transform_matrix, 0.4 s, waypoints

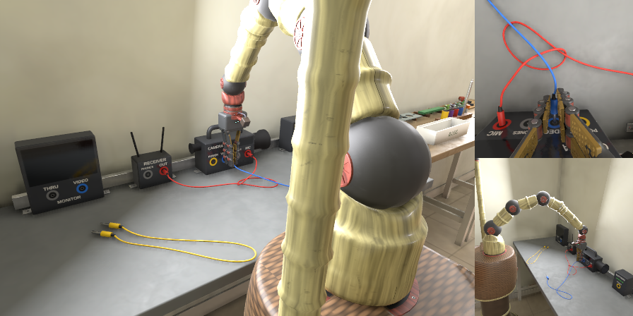R 716 -203 63, 0 0 -100, -1 100 0, 12. Base. Camera -198 391 529, 76 -52 -39, -55 -83 2
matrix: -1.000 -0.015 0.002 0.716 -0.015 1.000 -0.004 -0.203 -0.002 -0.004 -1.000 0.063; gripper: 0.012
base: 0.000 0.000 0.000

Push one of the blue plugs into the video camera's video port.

matrix: -1.000 -0.015 0.009 0.735 -0.015 1.000 -0.008 -0.202 -0.008 -0.008 -1.000 0.065; gripper: 0.000
